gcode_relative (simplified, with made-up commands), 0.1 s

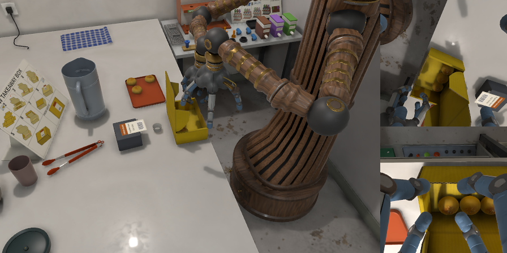R 555 -43 868, 14 -2 -99, 71 70 9, 61, tips 0 -40 179, 40 0 179, 0 40 178, -40 0 179. L 565 232 1047, 0 -6 -100, 33 94 -5, 195, tips 0 109 179, 110 0 179, 0 -110 179, -110 0 179. Base. Camera 875 1127 1836, -18 -70 -69, -97 25 0

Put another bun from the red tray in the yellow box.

T1 G91 G1 X0.3 Y-23.0 Z-0.9 A0.4 B0.3 C0.0 S62.3
T1 M100 (index) 0.9 0.0 0.0
T1 M100 (middle) 0.0 0.9 0.1
